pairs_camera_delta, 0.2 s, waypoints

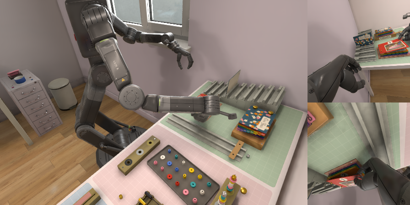R 257 30 897, 27 -39 88, -28 84 46, 0, tips 16 37 124, 17 55 125, 6 45 63, -10 43 56, -22 42 51. L 206 -233 1157, 12 96 26, -92 1 39, 31, tips 15 -24 124, 21 -70 125, 4 -69 125, -12 -70 122, -28 -72 109. Base. Camera 644, -7 -79 -60

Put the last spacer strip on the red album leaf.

R: position x=-13 y=+7 z=-12 rotation rx=-1.3 ry=-0.7 rz=+1.1 grip=+7 thumb thumb_x=-1 thumb_y=-6 thumb_z=+0 index index_x=-1 index_y=+7 index_z=+0 middle middle_x=+0 middle_y=-1 middle_z=+4 ring ring_x=+0 ring_y=-2 ring_z=+4 little little_x=+1 little_y=-2 little_z=+3 | L: position x=+0 y=+0 z=+0 index index_x=+0 index_y=+0 index_z=+0 middle middle_x=+0 middle_y=+0 middle_z=+0 little little_x=+0 little_y=+0 little_z=+0 | base forward=+0 left=+0 turn_left=+0.0
